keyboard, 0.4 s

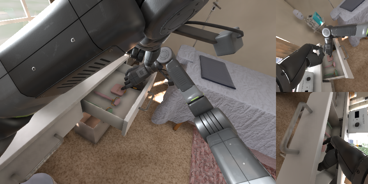R 39 404 474, -26 84 47, -75 13 -65, 60, tips 15 -5 124, 16 97 126, 6 44 74, -10 40 66, -22 39 59. L 38 181 277, -10 98 16, -20 14 -97, 0, tips 33 -78 95, 28 -106 124, 6 -40 64, -10 -37 59, -22 -37 55. Head -24 18. Camera 447, 13 68 72, 98 -19 0

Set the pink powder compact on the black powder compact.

R> a27 f1 s17 k8 q5 l1 index -1 1 0
